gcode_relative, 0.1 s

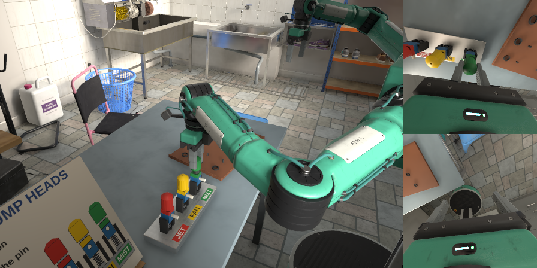R 549 -171 317, 0 0 -100, 0 -100 0, 110. L 497 518 137, 0 -1 -100, 27 -96 1, 30. Camera 30 1045 642, 56 -66 -50, -75 -66 3

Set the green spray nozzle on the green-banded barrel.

T2 G91 G1 X0.0 Y-0.1 Z-0.6 A0.0 B0.0 C0.0 S25.8
